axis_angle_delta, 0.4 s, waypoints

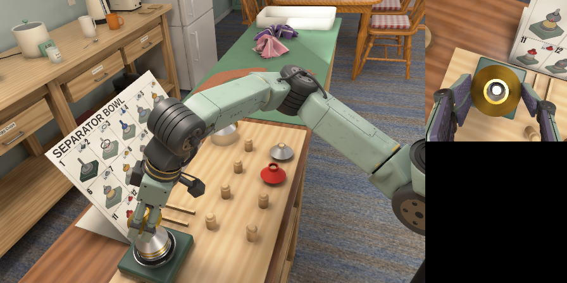R 747 238 160, 40 13 -91, 32 -95 0, 69. Base. Camera 418 532 648, 37 -70 -61, -91 -40 -9

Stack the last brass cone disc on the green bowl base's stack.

position: 0.0 -0.1 -4.8; rotation: 0.00 0.00 1.00 0.5; gripper: 6.1
